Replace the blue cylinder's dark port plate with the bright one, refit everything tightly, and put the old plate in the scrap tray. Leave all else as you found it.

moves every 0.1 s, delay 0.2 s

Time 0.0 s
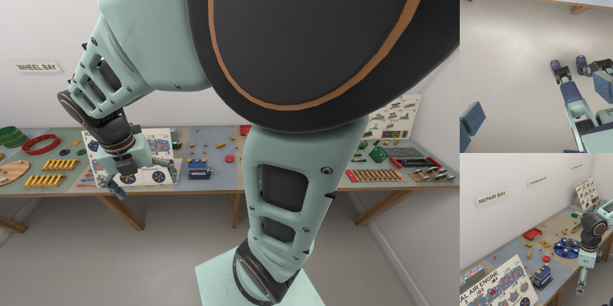C545 R435601316500600500593500537138e506499275

hold
B504500495
B514499483
B528497466
B540495451
B549494440
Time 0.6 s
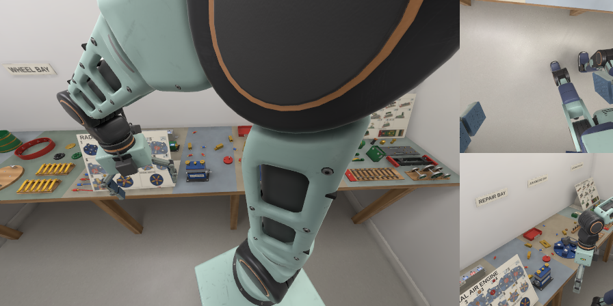C544 R435601316500600501593499537138e506499276

B554494434
B554494433
B551494437
B544494445
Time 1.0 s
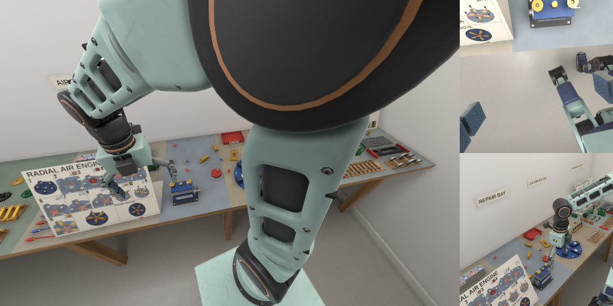C545 R435601316500600500593500537138e506499275

B533496459
B521498473
hold
hold
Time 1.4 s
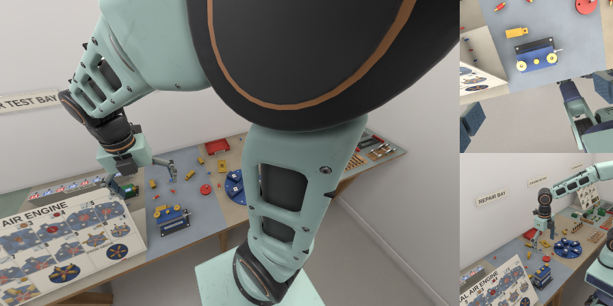C545 R435601316500600500593500537138e506499274

hold
hold
hold
hold
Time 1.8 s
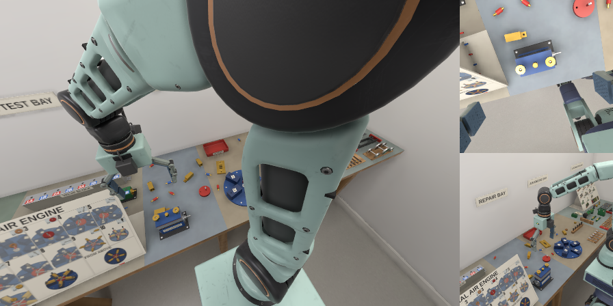C545 R435601316500600500593500537138e506499275

R500501500500500500474
R498506499500502500500
R496513499499504500500
R493525497499507500500
R491536496500510500500
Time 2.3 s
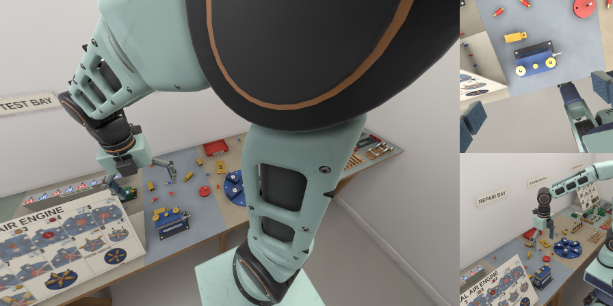C545 R435603316500600500593500535126e505499276

R490541496500511500500
R491539497500510501500
R494529498501506501500
R498518499
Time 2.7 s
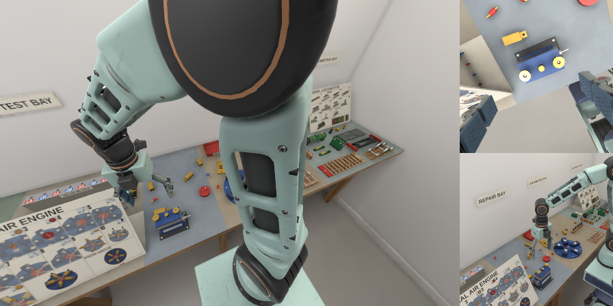C545 R431618314501600499598499522112e496501284

R500508499
hold
hold
hold
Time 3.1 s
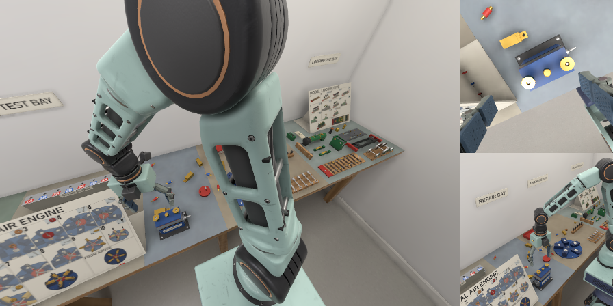C545 R430625314500600500598500518112e494502285

hold
R498503499499514500460
R496506498499529500460
R495508498500540500460
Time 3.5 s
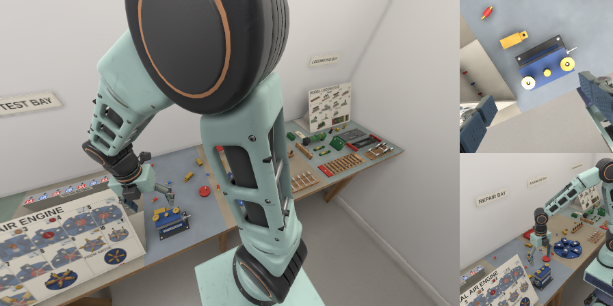C545 R430625314500600500599500516112e494502285

R495508498500546500460
R496509497500549500460
R495510497500550500460
R495510497500550500500
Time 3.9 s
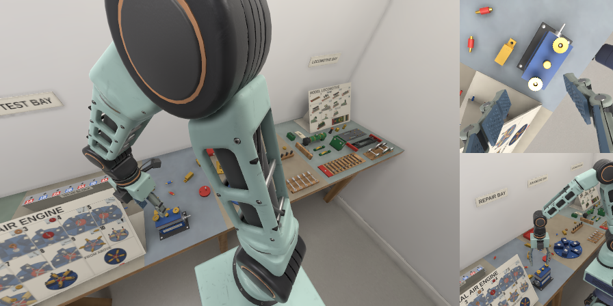C545 R427629313500600500585500447063e490504285

R495509497500549500500
R495512497500546500500
R495516498500540500500
R497517499500525500500
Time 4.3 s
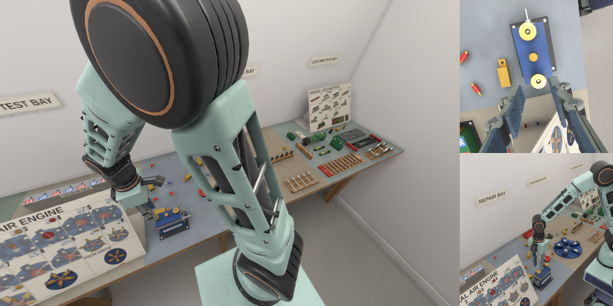C545 R425634312500600500528500404037e485505284

R500515499500509500500
R501509500
hold
hold
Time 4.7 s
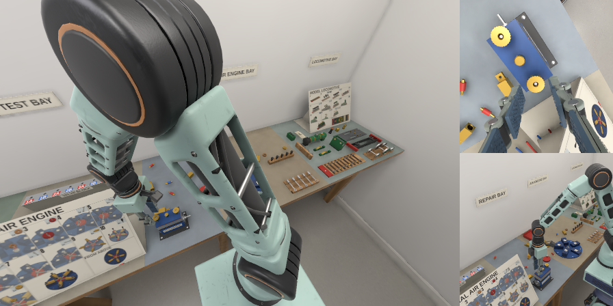C545 R425640311500600500505500400037e480507285

hold
R499500500500500500475
hold
R500500500
hold
